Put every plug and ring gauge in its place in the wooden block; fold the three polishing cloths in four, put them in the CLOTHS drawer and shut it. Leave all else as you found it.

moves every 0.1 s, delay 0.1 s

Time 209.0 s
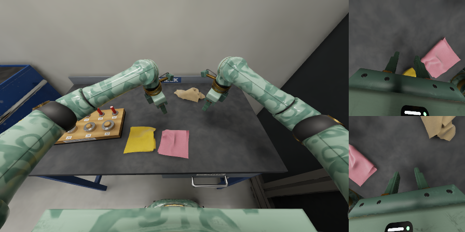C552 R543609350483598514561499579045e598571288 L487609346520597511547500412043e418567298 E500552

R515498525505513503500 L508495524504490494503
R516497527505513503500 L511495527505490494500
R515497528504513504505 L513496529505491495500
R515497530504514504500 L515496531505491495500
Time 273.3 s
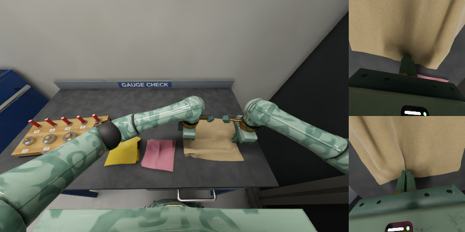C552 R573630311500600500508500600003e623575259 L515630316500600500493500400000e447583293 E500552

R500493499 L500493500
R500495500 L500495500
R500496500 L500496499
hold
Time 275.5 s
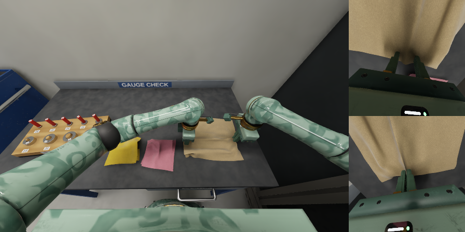C552 R573628311500600500508500600003e623574260 L515632315500600500493500400033e446584292 E500552

L500502499500500500500
hold
L500502499500500500492
hold
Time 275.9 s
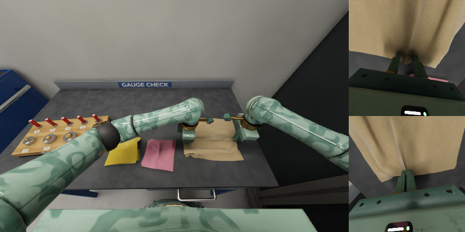C552 R573628311500600500508500600003e623574260 L515632315500600501492501400033e447584292 E500552

hold
hold
L499501500499500500493
hold
hold
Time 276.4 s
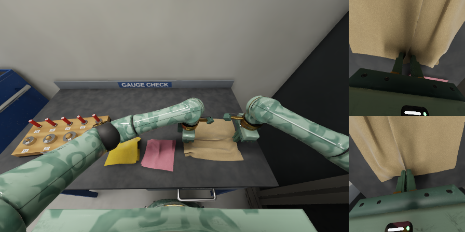C552 R573628311500600500508500600003e623574259 L515632314500600500492500400019e446584292 E500552

hold
L500501500500499500493
hold
hold
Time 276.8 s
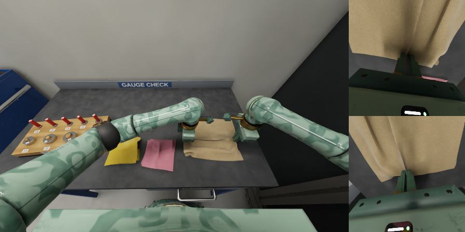C552 R573628311500600500508500600003e623574260 L515632314500600500493500400013e447584293 E500552

hold
L499501500501500500495
hold
hold
hold
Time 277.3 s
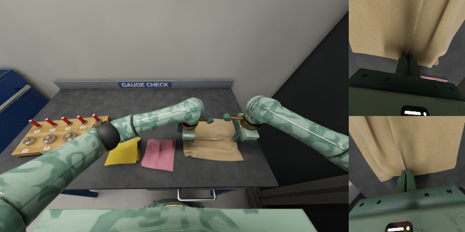C552 R573628311500600500508500600003e623574260 L515632314501600500493500400008e446584293 E500552

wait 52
R499497500 L499490500e501497501
R500492499 L499479500
R500484499 L500474499500500500495
R500477499e503492503 L500473499
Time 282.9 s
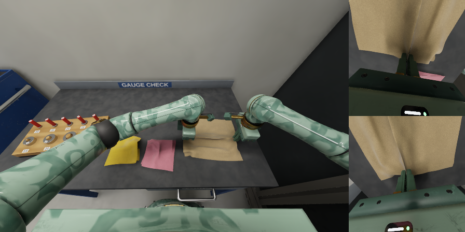C552 R573626311500600500508500600003e624573260 L515626314501600500493500400006e446582293 E500552

R501473500500499500500 L500472499
R501473501500498500500 L500473498500499500500
R501473502500498500500 L501474497500498500500
R501475502500497500500 L501475496499497501500
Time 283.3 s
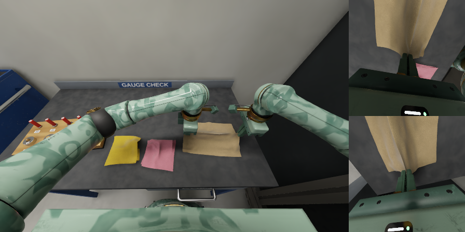C552 R574614312500600500506500600003e625568261 L515614314501600501494501400003e445574298 E500552

R501477504499495500500 L501476494499495501500
R501478507499492500500 L501477492500492500500e500482507
R500478511500488500500 L502478488500488500500
R500479514501486499500 L503479484500485500500
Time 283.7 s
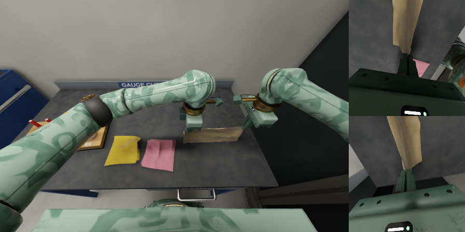C552 R574602315499600500493500600003e625562266 L516602310500600501507501400003e446562303 E500552

R499482516500484499500 L504483483499484500500
R497486516500483500500 L504486483499483500500
R496491515500484500500 L505491484500484500500
R496495514501485500500 L507495485500485500500
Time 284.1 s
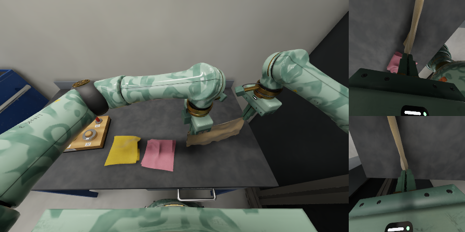C552 R573596322500600499469501595003e621561273 L518596303500600501531501405003e447553305 E500552

R496497513501486500500 L507497486499486500500e508494500
R495497513500486500500e489507510 L508497487499486500500
R494497512500486500500e489506511 L508498487500486500500
R493498512501486500500e491501510 L508498487500486500500
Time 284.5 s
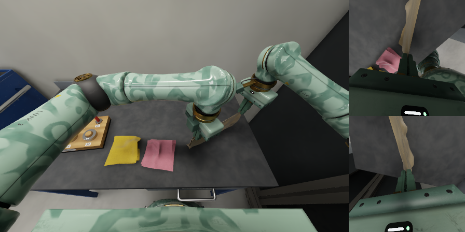C552 R571595328500600499449501586003e617563277 L521595297500600500552500414003e451550305 E500552

R493498511501486500500e492498510 L510498488500486499500
R492498511501486500500e491499509 L510498489500486500500
R492499511500486500500e491498509 L510499489500486500500
R491499510500486500500e492497509 L512498490500486500500
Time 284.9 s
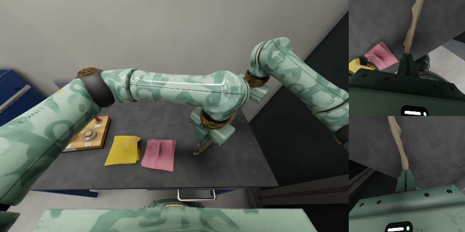C552 R568595333500600499431500572003e613562282 L526595292500600500569500428003e456546305 E500552

R490499509501486500500 L512499490500486500500
R490499508501486500500 L512499490500486500500
R490499508501486500500 L513499491500486499500
R489500507501486500500e491497508 L514500492500486499500
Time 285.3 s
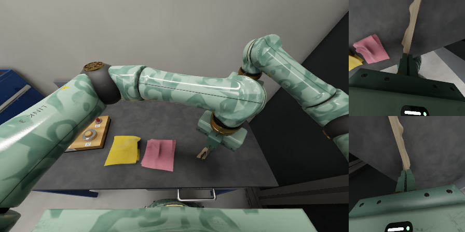C552 R563594337500600500417500556003e608562286 L532594288500600500583500444003e462542303 E500552

R489500507500486500500 L514501493500486500500
R489500506500486500500 L514501493500486500500
R488501505501486500500 L514501494500486500500
R488502505501486500500 L515501495500486500500
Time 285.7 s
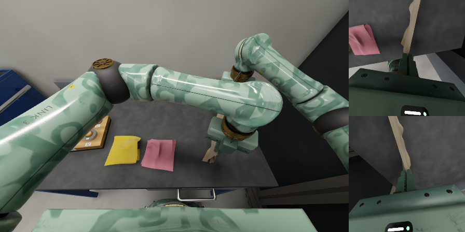C552 R559595340500600499408500539003e605562288 L537595285500600500592500461003e467541302 E500552

R488502504501486500500e492499507 L515501495500486499500e514500494
R488502503500486500500 L515502496501486499500
R487502502500486500500 L516502497500486499500
R487502502501486500500 L515502497500487500500
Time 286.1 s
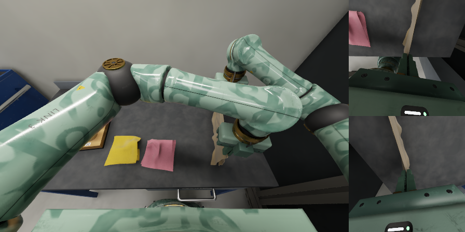C552 R553596341500600500401500515003e600563292 L545596284500600500599500485003e475539298 E500552

R490501501501489500500 L512502498500489500500
R494501500500493500500 L508501499500493499500e506504497
L504500499500496499500e502505499
R498500500500499500500 L501500499500499500500
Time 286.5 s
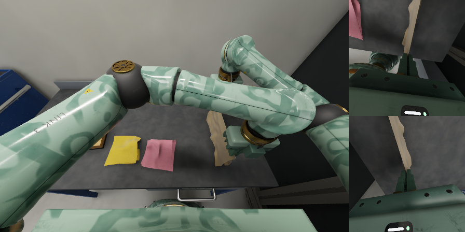C552 R550597342500600500400500504003e597564293 L549597284500600500600500497003e478539297 E500552

hold
hold
hold
hold
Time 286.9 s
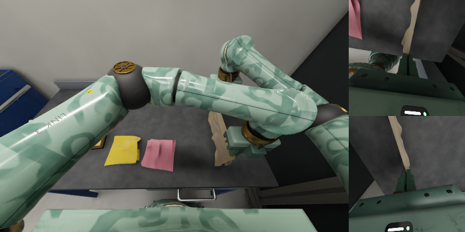C552 R549597342500600500400500503003e597564293 L549597284500600500600500497003e478539296 E500552

hold
hold
hold
hold
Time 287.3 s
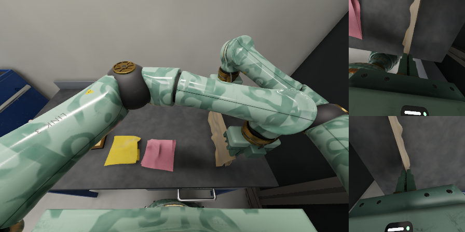C552 R550597342500600500400500503003e597564293 L549597284500600500600500497003e478539296 E500552

hold
hold
hold
hold
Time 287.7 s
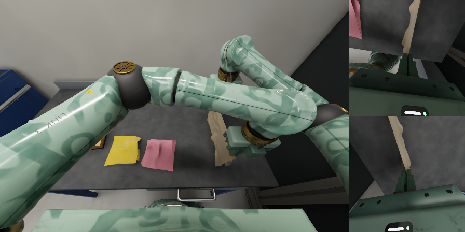C552 R550597342500600500400500503003e597564293 L549597284500600500600500497003e478539297 E500552

hold
hold
hold
hold
hold
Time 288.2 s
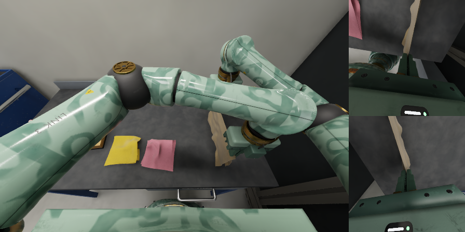C552 R550597342500600500400500503003e597564293 L549597284500600500600500497003e478539297 E500552

hold
hold
R497505500 L497505499
R493510500 L493510499
R487512500 L488512499
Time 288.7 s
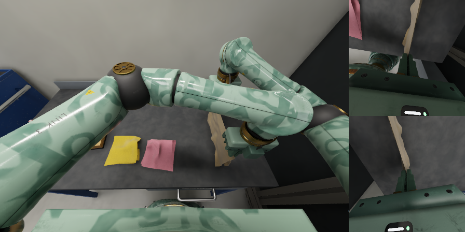C552 R548599342500600499400500503003e596566293 L547599284500600500600500497003e477541297 E500552

R483512500 L483512499
R480511499 L480511499
R478509499 L479509499
R479509500 L479510499
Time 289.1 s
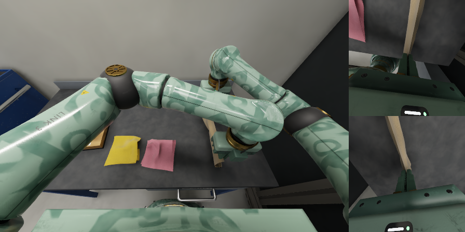C552 R540604342500600499400500503003e590569294 L539604284500600501600500497003e470543301 E500552

R481511500 L480512499
R481513500e483514499 L481513499e483512505
R482514500 L482514499
R483515500501500500500 L482516499
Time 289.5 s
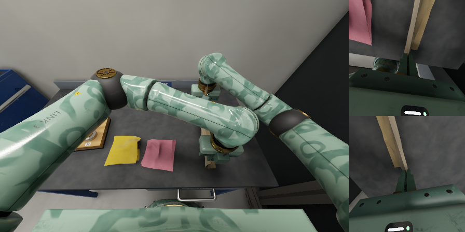C552 R532609342500600499400500503003e584572295 L532609284500600500600500497003e464546303 E500552

R483515500 L483516499
R483516499 L484515499
R483515499 L484516499
R483515500 L483516499
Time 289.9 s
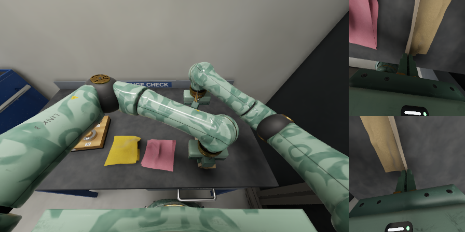C552 R524617342500600500400500503003e575578294 L524617284500600500600500497003e456552304 E500552

R483516500 L483515499
R483515500 L483515499
R483515500 L483516500e482514499
R483514500 L482515500
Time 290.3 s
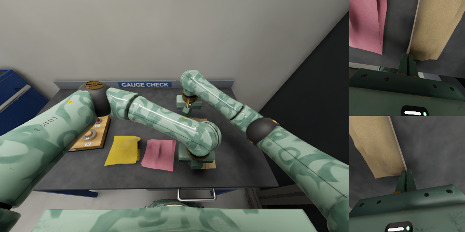C552 R517624342500600499400500503003e570581294 L517624284500600501600500497003e450555304 E500552

R483513500 L483514499
R486510499 L487511499
R490507499 L491507499
R496503500 L495503499
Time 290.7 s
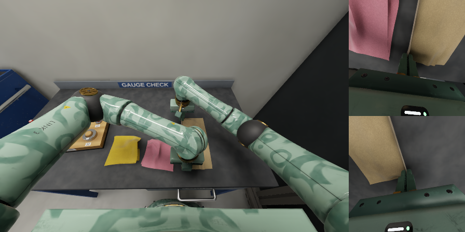C552 R511629342501600500400501503003e563583293 L510629284500600500600500497003e443560304 E500552

hold
hold
hold
R500499500500500500520 L499500500500500500519
R500499500500500500523 L499500500500500500523
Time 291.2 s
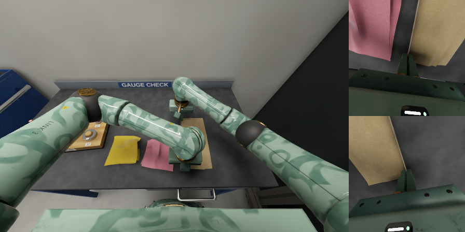C552 R510630342500600500400500503003e562583293 L510629284500600500600500497003e442561304 E500552

R499498500 L500499500
R499497500 L501497500
R500497499 L500497499
L500498499
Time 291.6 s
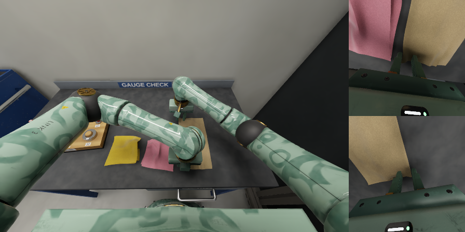C552 R510629342500600500400500503026e562583293 L509629284500600500600500497026e442560304 E500552

L500499500
hold
hold
R500495500 L500496500
R501489500 L501490500
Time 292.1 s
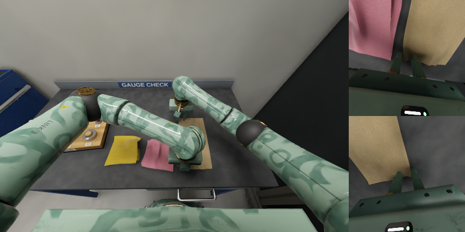C552 R510629342500600500400500503026e562583293 L509629284500600500600500497026e442560304 E500552

R505488499 L506488500
R511491498 L511491500
R518495497 L517495502
R523497496 L521498503
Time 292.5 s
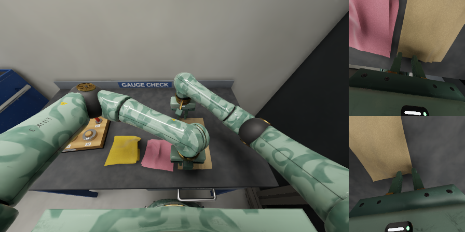C552 R513625342500600500400500503026e565581294 L512625284500600500600500497026e444557304 E500552

R525501496 L523501503
R525505496e519508491 L523505503e520508495
R520510497 L518509502e516512494
R513514498 L511513501
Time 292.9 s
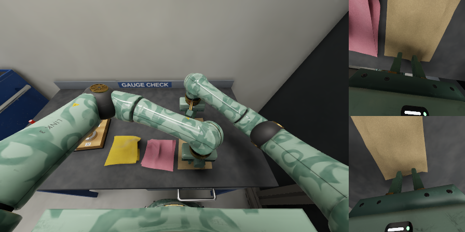C552 R524626340500600500400500503026e575584290 L523626286500600500600500497026e455559302 E500552

R507514499 L506514501
R503512500 L502512500
R501508500 L500507499
L500503499
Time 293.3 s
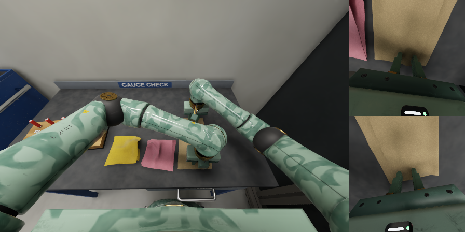C552 R527632340500600500400500503026e576587288 L525632286500600500600500497026e456563301 E500552

R500500499500500500497 L500501499500500500497
R500500499500500500496
R500500500500500500490 L500502499500500500490
R500500500500500500503
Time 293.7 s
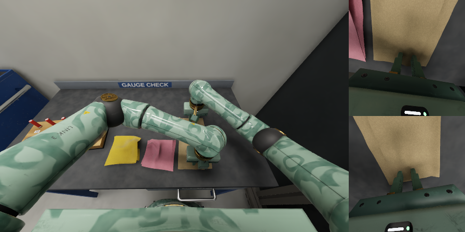C552 R527632340500600500400500503015e576587288 L525632286500600500600500497016e456563301 E500552

L499501499500500500509
hold
hold
hold
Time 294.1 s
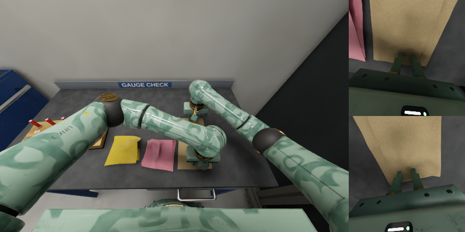C552 R527632340500600500400500503025e576587288 L525632286500600500600500497024e456563301 E500552

R501500500 L501501500
R502500500 L503501500
R503500500 L505501500
R504500500 L507501499
R505500500 L507501499
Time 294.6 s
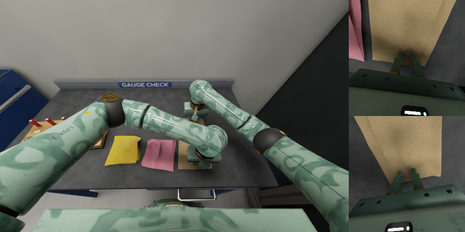C552 R528632340500600500400500503025e577587288 L527632286500600500600500497024e458563301 E500552

R504500500 L507501499
R503500500 L506501500
R503501500 L504501500
hold
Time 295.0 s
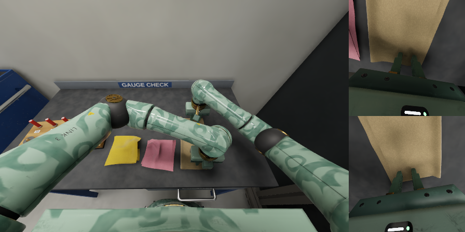C552 R530632340500600500400500503025e578587288 L529632286500600500600500497024e460563300 E500552

hold
R501499500 L501499499
R501490500 L500491499
R501480499500502500500 L499482500500502500500
R502478498500507500500 L494479502500507500500
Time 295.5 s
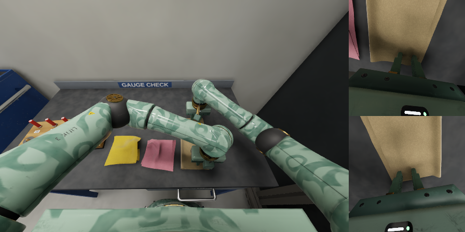C552 R530629340500600500400500504025e579585289 L529629286500600500600500496025e460560301 E500552

R504482497500512500503 L489482503500512500503
R508486495500514500500 L486487505500515501500
R511489493499515500500 L483489507500515501500
R510492492499515500500 L483492507500515500500e481501503
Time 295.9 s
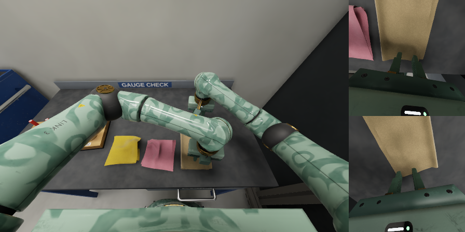C552 R532622339500600501402500519028e583582290 L525622287500600501598500481028e456557303 E500552

R509494492500515500504 L484495508500515500504
R508497491500514500500 L487497508500514500500
R507498491499514500500 L489499508500514500500
R505499491499515500500 L490499509500515501500
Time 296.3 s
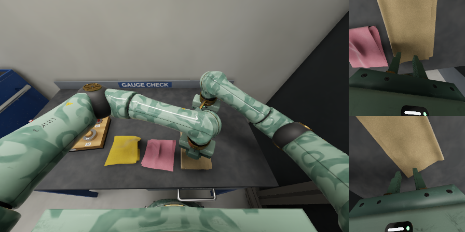C552 R536620335500600501409500541032e589580289 L519620291501600501591500459032e448557304 E500552

R505499491500515500500e508500496 L490499509500515501500
R505499491500514500500e508501496 L491499509500514500500
R506499490500515500503 L491499509500514500503
R505499490499515500500 L492499510500515500500
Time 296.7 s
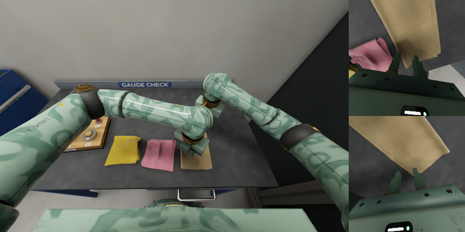C552 R539619331500600500422500563032e595579286 L514619296500600500578500437032e442559304 E500552

R504499490499514500503 L493499510500515500500
R504499490500514500500 L493499510500514500500
R504500490500515500500 L494500510500514500500
R503500490500515500500 L496500509500515501500
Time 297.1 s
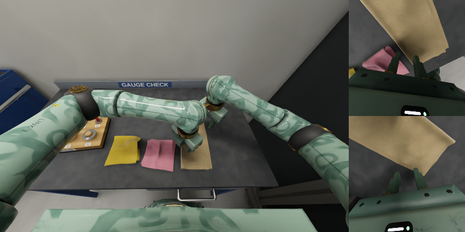C552 R541619327500600500438500579036e599577285 L510619300500600500561500421035e438560304 E500552

R503500490500514499500 L497500510500515501504e498506498
R502500490499514499500 L497500510500514501500
R501500490500515499503 L497500509500514501500
R501500489500515499500 L497501509500515501500
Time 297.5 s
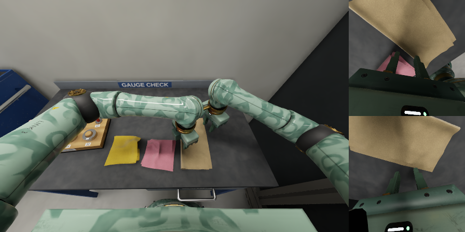C552 R542619322501600500458500591036e602575284 L509619305499600500542500409039e438562303 E500552

R501501489500514499500e504500497 L497501509500515500500
R500501489500514499500 L497501510500514500500
R500501489500515499500 L497501510500514501503
R500502489500515499500 L497502509500514501500
